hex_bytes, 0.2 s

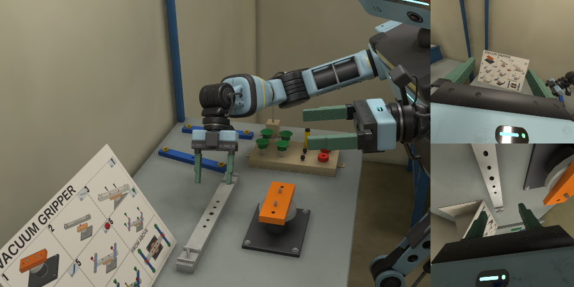R -39 694 1077, -9 82 -57, 98 -3 -20, 68. L 139 388 743, -99 8 9, 10 9 99, 110. Base. Camera 825, -2 48 88, 100 5 0

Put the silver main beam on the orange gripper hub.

8B479D99D89F875866627800800800800800800000800800800
